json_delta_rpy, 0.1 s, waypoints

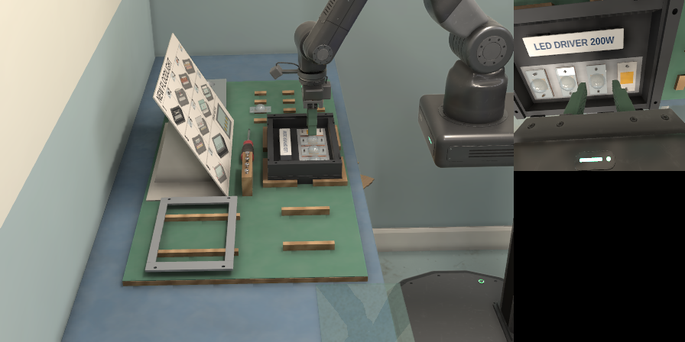R 457 8 82, 0 0 -100, 0 -100 0, 40. Base. Camera 556 1758 932, 2 -87 -49, -100 -1 -3

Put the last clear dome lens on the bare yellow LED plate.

{"arm": {"position": {"x": 4.7, "y": -7.8, "z": 4.3}}, "base": {"forward": -0.1, "left": -0.7, "turn_left": 0.0}}
